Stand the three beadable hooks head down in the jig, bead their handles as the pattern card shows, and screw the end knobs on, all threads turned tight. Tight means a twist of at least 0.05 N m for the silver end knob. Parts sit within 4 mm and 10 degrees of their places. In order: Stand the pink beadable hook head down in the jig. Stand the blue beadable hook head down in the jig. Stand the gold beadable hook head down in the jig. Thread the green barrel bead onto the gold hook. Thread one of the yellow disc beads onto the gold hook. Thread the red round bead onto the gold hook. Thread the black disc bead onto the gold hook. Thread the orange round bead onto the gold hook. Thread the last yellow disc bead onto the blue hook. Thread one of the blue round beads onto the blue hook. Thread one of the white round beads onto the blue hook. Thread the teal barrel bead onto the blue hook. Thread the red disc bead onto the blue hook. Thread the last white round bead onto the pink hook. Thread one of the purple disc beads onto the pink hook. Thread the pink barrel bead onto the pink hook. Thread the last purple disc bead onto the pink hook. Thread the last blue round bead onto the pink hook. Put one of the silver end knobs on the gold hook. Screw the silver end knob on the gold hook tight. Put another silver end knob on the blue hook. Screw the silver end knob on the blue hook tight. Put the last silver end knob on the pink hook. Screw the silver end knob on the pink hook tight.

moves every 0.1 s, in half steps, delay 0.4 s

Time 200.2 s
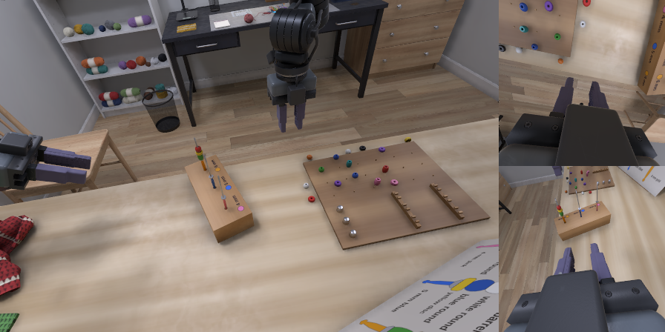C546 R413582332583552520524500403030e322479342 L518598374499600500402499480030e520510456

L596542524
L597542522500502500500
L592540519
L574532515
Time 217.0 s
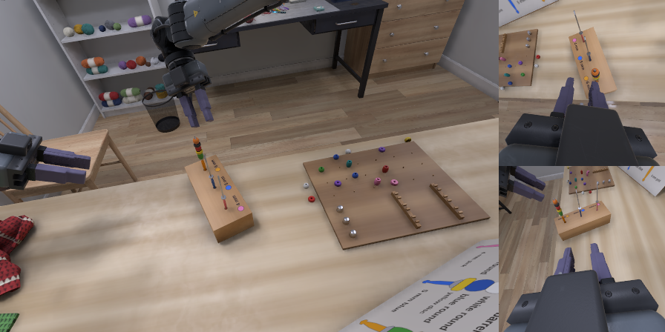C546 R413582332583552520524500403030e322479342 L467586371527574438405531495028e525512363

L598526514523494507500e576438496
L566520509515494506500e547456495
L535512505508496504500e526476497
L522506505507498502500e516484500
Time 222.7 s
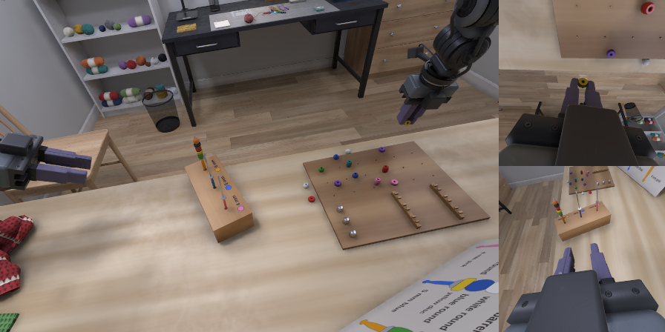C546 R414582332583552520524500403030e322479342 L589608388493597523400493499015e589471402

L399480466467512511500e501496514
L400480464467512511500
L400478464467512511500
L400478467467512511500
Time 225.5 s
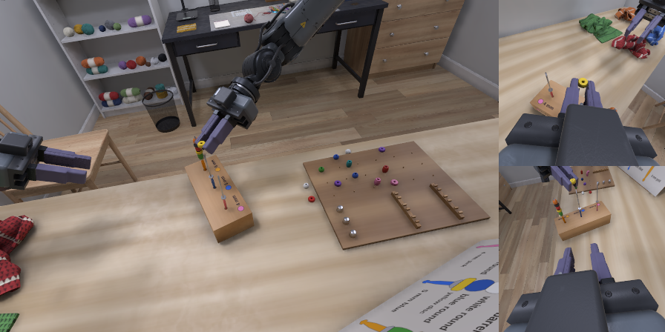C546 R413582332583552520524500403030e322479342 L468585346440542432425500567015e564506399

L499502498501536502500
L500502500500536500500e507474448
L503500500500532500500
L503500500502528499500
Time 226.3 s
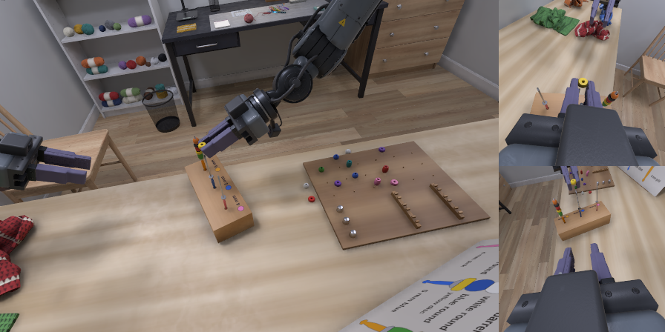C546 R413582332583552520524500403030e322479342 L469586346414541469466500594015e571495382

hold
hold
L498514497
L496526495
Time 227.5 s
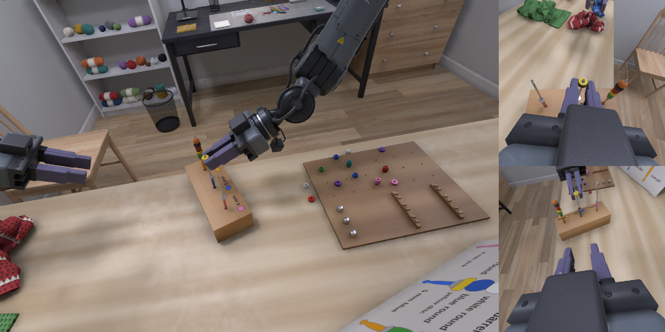C546 R414582332583552520524500403030e322479342 L468596345413542475473500596015e566499380

L500520500
L500508500
L502502499
hold
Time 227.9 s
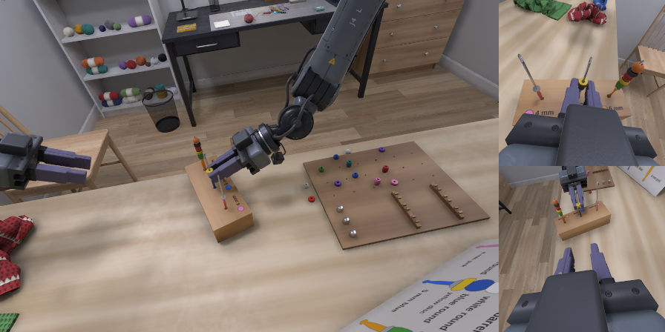C546 R413582332583552520524500403030e322479342 L469606346412542475473500596015e559505381

hold
L519490505502498499500
L542482510503494498500e538476506
L553484512509486493500
L548490513517478489500
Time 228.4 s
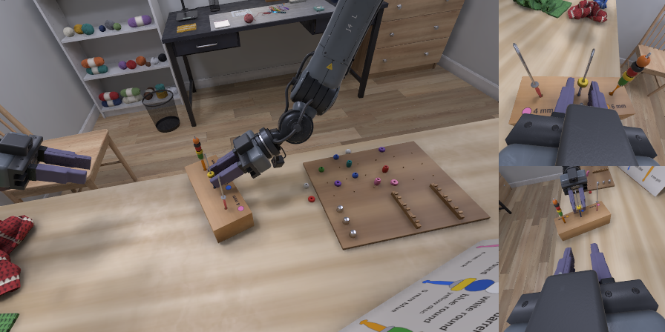C546 R413582332583552520524500403030e322479342 L469608346412542475473500596027e556507382

L550498514521472488500
L551504516524472489500
L551508516524472489500
L550512514521472488500
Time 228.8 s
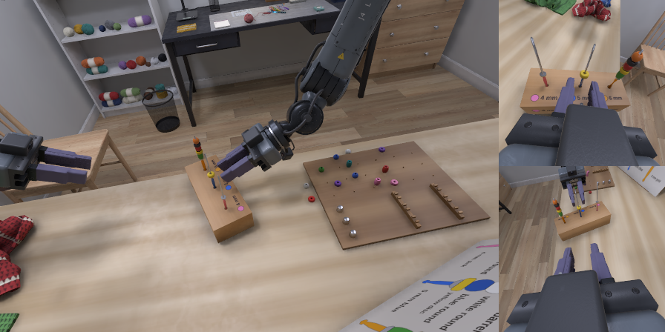C546 R414582332583552520524500403030e322479342 L476605347415545472467497594027e563503383

L551514519520474487500
L551512519521474488500e521480519
L552512517523472487500
L552512517523472487500
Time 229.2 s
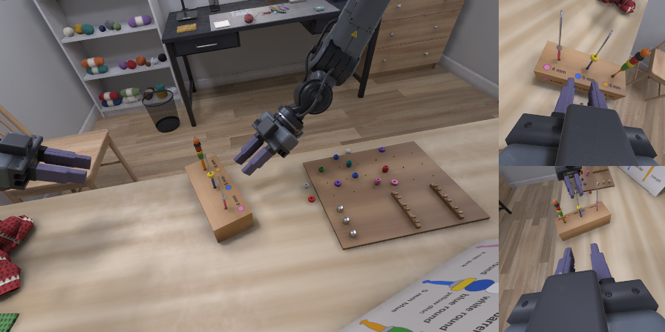C546 R413582332583552520524500403030e322479342 L487605350427558464447485584027e571498391

L552512520521472488500
L552512520521472488500
L551512519523474487500
L551512519523474487500
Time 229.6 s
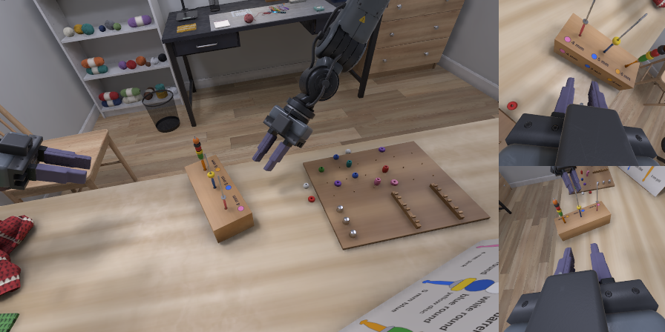C546 R414582332583552520524500403030e322479342 L498608354441571461429479568027e576494396

L552512520523472487500e511486507
L551512523523472487500e511486504
L552510520520474487500e508488504
L553510519520474487500
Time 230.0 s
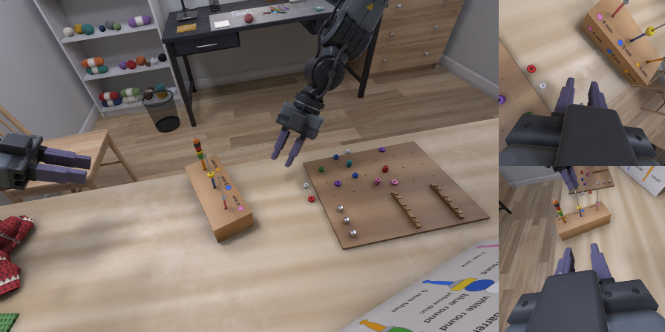C546 R413582332583552520524500403030e322479342 L510611359457582463415477547027e579490401

L552510520523472487500
L551510523523472487500
L551510523523472487500
L550510524523474487500
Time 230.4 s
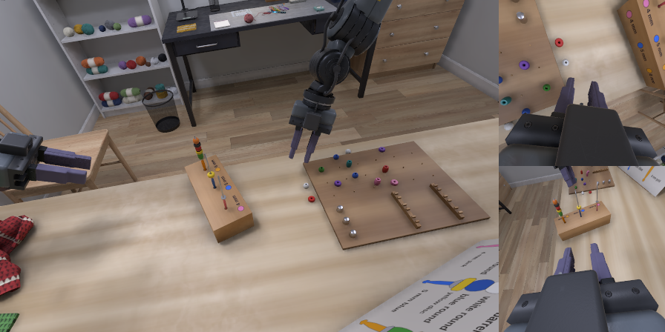C546 R413582332583552520524500403030e322479342 L522613364473592470405480524027e581487402

L549510523521474488500
L550510524521474488500
L546508522520478489500e500498487
L538506516514482492500
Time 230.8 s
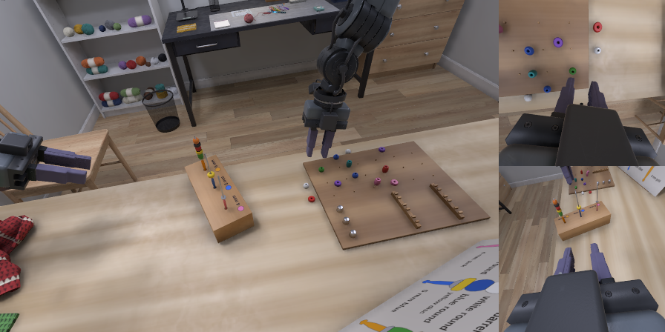C546 R414582332583552520524500403030e322479342 L533615369487598482401487500027e582486403

L523502510
L507500505503498498500
L500500500
hold
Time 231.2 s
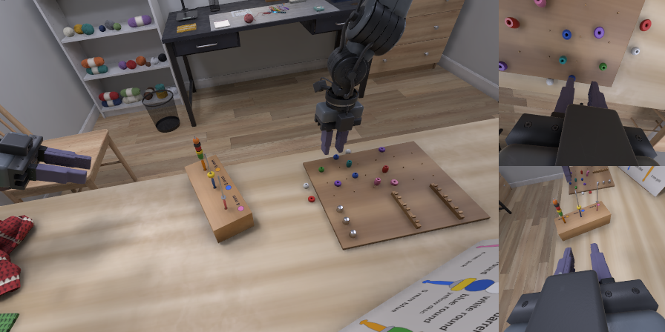C546 R413582332583552520524500403030e322479342 L544617374498600496402497480027e583485402

hold
hold
hold
L501500502
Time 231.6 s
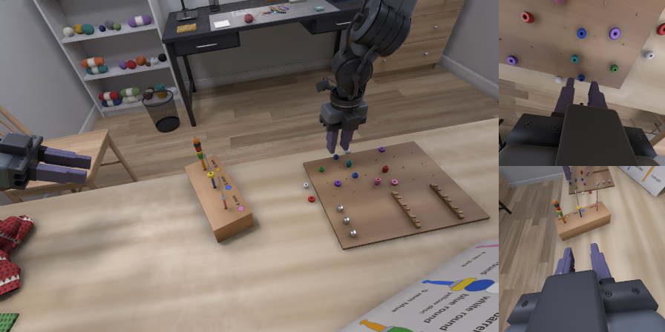C546 R413582332583552520524500403030e322479342 L547617375501600500403500476027e583485401

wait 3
L502518499
L502534499501500502500
L497536500
L499530498
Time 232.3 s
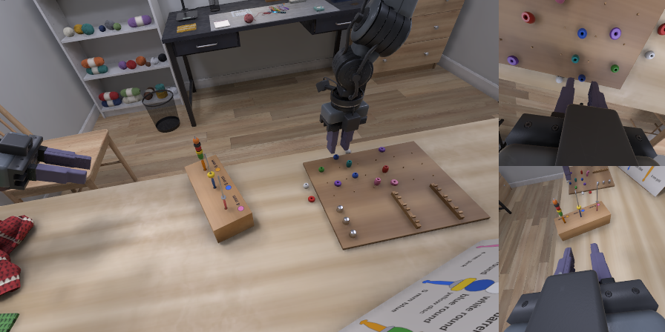C546 R413582332583552520524500403030e322479342 L547617375501600500403501476027e583485402

L500518500
L500506500
hold
L500500500500500500473
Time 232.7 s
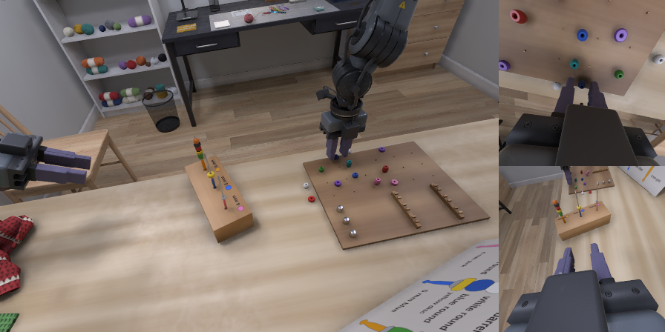C546 R413582332583552520524500403030e322479342 L547624375500600500403500476027e580489400

hold
hold
hold
hold
hold
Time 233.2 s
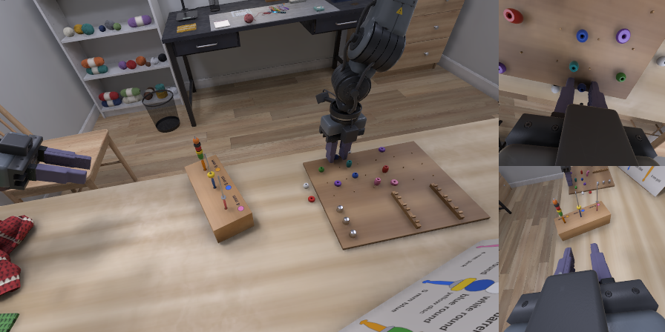C546 R413582332583552520524500403030e322479342 L547626375500600500403500476027e579491399

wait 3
Le496508524
Le492514542
L500502503e492514545
Le491514540
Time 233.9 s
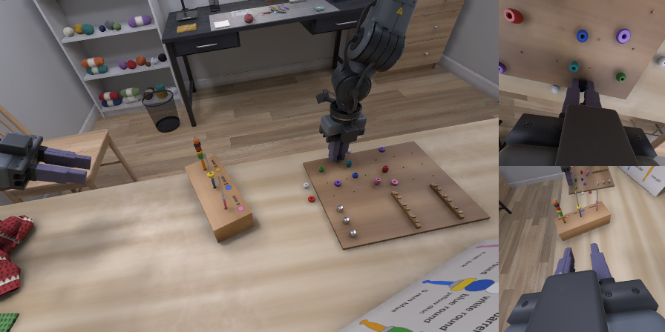C546 R413582332583552520524500403030e322479342 L547625375500600500403500476013e579491399

Le488514540
Le486514540
L500500500e484516538
Le483516539
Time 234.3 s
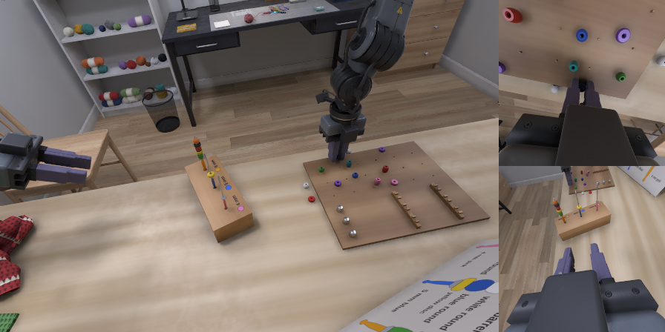C546 R414582332583552520524500403030e322479342 L547626375500600500403500476013e577493406

Le480516539
Le479516537
Le476518537
Le473518537
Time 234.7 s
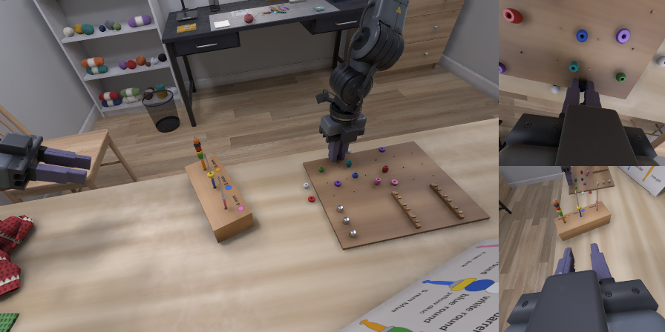C546 R413582332583552520524500403030e322479342 L547626375500600500403500476013e574496415

L500500500e469518535
Le466518535
Le462520536
Le459522535
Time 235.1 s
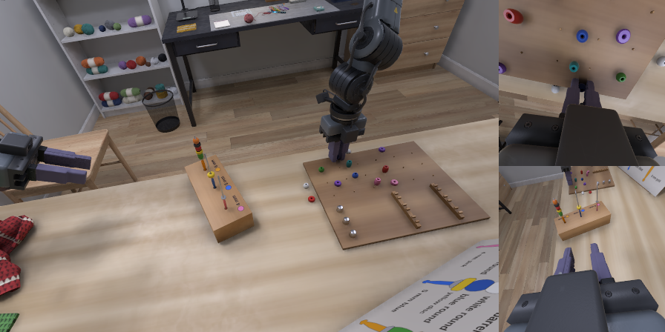C546 R413582332583552520524500403030e322479342 L547625375500600500403500476013e570500423

Le456520532
L502500499e454520529
Le450522527
Le447522527
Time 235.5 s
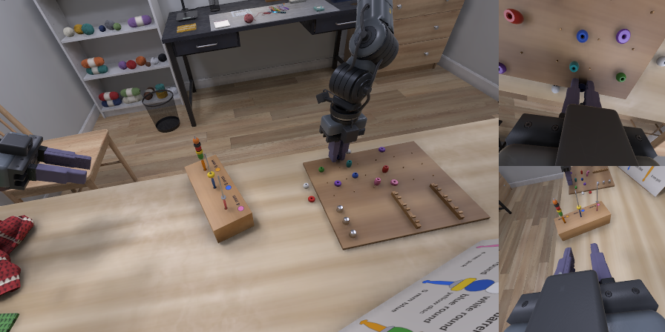C546 R413582332583552520524500403030e322479342 L547625375500600500403500476013e562504431

Le445520524
Le441520519
Le438520516
Le439518513
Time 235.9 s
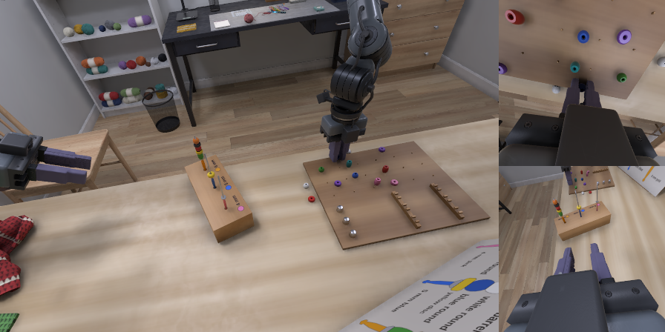C546 R414582332583552520524500403030e322479342 L547626375499600500403499476013e552509437

L501496502e442514510
L501476502499498498500e461504516
L497452500500496500500
L487428493500494500500
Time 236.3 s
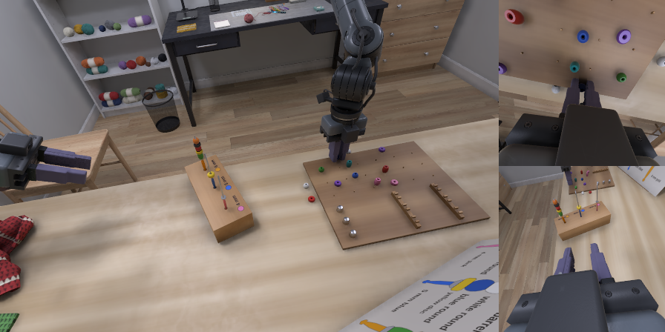C546 R413582332583552520524500403030e322479342 L547625375499600500403499476013e539514441

L470414488500490500500
L447422481500488500500
L428436473500488500500
L414448466501488502500
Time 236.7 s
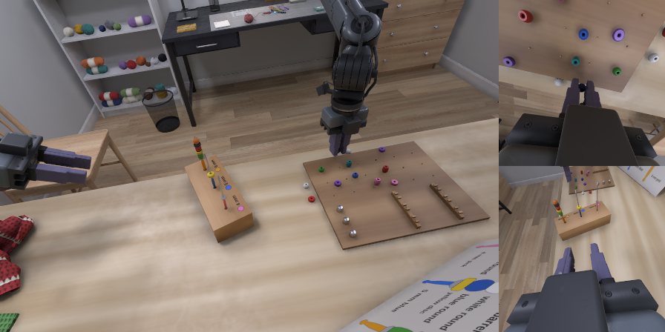C546 R414582332583552520524500403030e322479342 L547618375500600500403500474013e530515445

L409456465501488502500
L409458465500488500500
L410456467500488500500
L411456466500488500500
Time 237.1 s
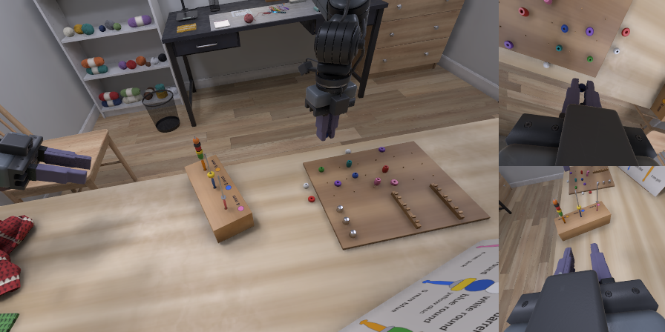C546 R414582332583552520524500403030e322479342 L534602370500600499406500466013e519515449

L410458464500488500500
L411460466500488500500
L409464465500488503500
L406472465500490503500
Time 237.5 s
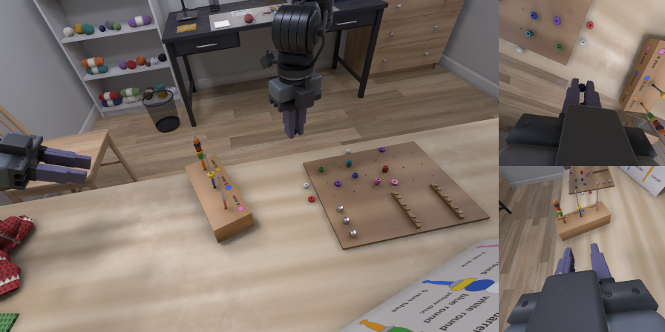C546 R414582332583552520524500403030e322479342 L514592362500600500410500457013e512516448

L402482463500490500500
L405494464500488500500
L409502465501488502500
L424506471500492503500
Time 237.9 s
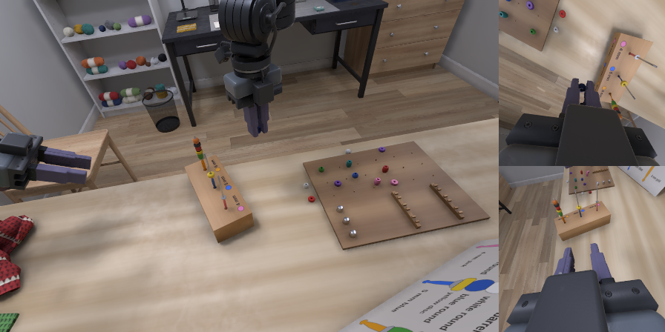C546 R414582332583552520524500403030e322479342 L494583355500600500414500449013e515519442

L448506480498496501500
L475504492
L492500499
hold
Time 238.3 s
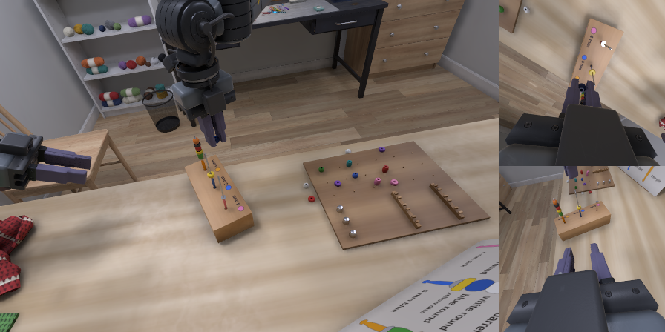C546 R413582332583552520524500403030e322479342 L473582347500600500419500442013e517524427

hold
L501514502
L500528503
L501532502
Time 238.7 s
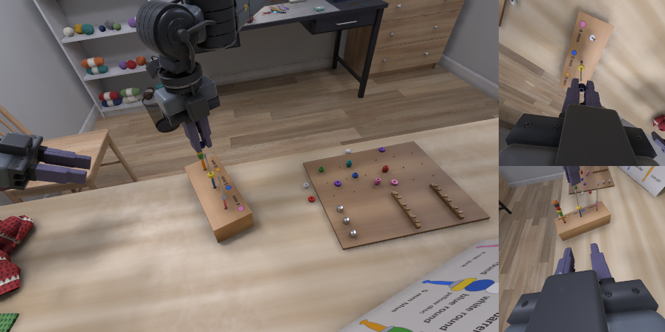C546 R413582332583552520524500403030e322479342 L468583345500600499419500441013e516525422

L500532500
L500544500
L500556500
L500556497
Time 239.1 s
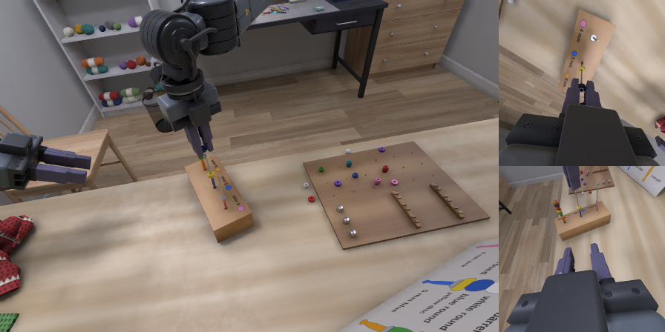C546 R414582332583552520524500403030e322479342 L468587346500600500419500441013e517525421

L500546497500500500514e510502477
L500526500
hold
L498500501
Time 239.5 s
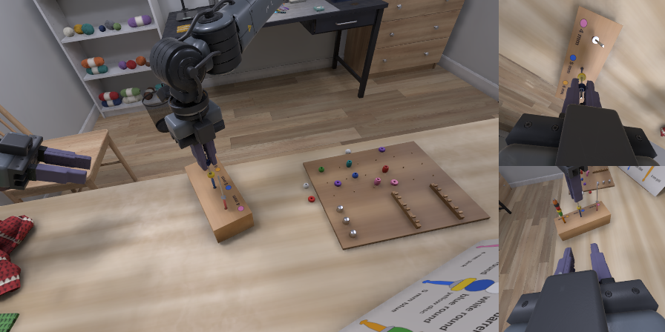C546 R414582332583552520524500403030e322479342 L468598346500600500419500441013e519525418

L499500498
hold
hold
L500476500
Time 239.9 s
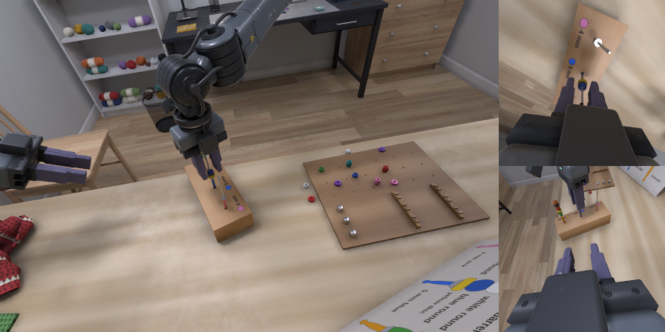C546 R413582332583552520524500403030e322479342 L469602346500600500419500441027e521525415

L500450500
L500426500500498500500
L507414502500494500500
L538432506500482500500
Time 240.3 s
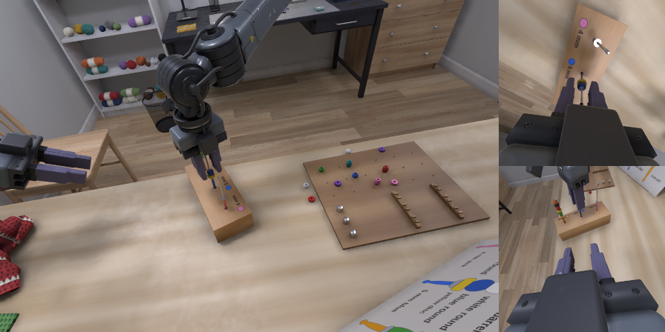C546 R413582332583552520524500403030e322479342 L469602345500600500419500441027e521525415

L572462510502470499500
L591490512502466499500
L594512512500466500500
L591536512500466500500
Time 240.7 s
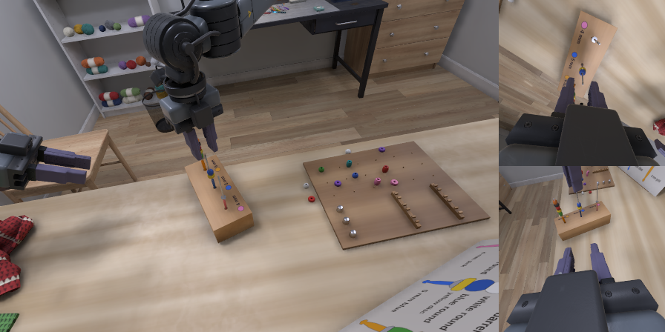C546 R413582332583552520524500403030e322479342 L470585345499600499421499438027e517525421

L583554511502464499500
L573566508502464499500
L567572508499466498500
L566574509499466498500e507500499
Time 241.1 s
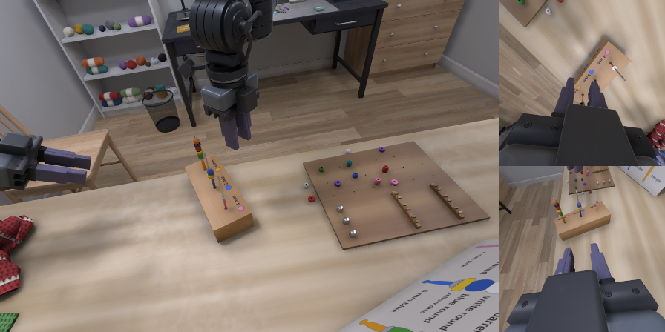C546 R413582332583552520524500403030e322479342 L489585348499600500440499420027e516522433

L566576509500466500500
L565576507500466500500
L560572508499468498500
L548554505499476498500
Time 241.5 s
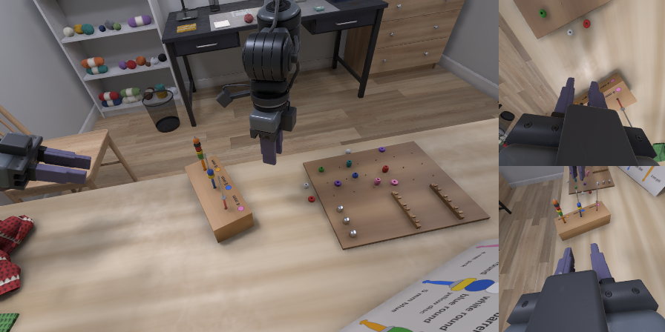C546 R413582332583552520524500403030e322479342 L505600350500600500463500407027e515521437

L534538504500486500500
L515520503500494500500
hold
hold
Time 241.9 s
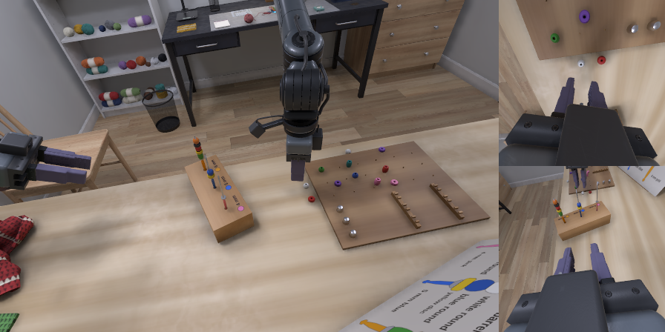C546 R413582332583552520524500403030e322479342 L519616352500600500488500401027e514522434

hold
L502512499500488500500
L503526498499480498500
L500534497499486498500
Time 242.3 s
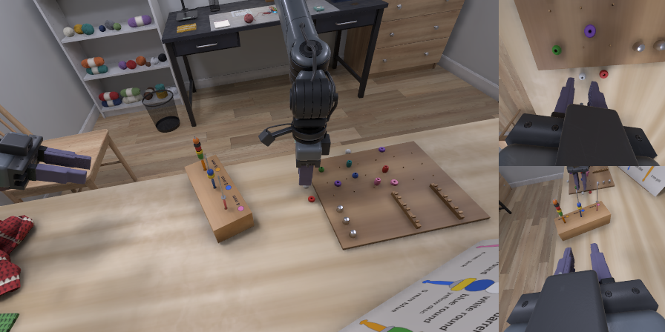C546 R413582332583552520524500403030e322479342 L522620352500600500492500400027e513523432

L500536500
L500522500
L500506500
hold
